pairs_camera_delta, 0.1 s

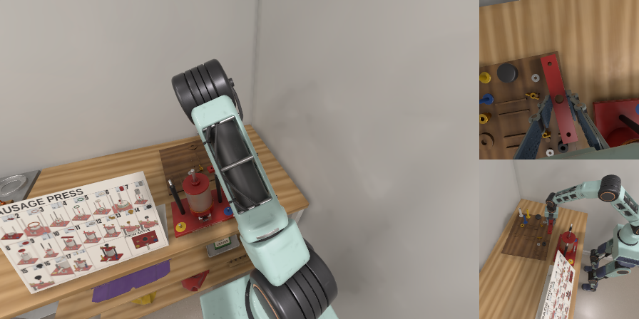R -64 10 880, 10 66 75, 49 62 -61, 33. Base. Camera 710, 0 -71 -70

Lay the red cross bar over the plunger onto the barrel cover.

position x=-11 y=-20 z=-53 rotation rx=-0.6 ry=+0.4 rz=+0.7 grip=-11 | base forward=+0 left=+0 turn_left=+0.0
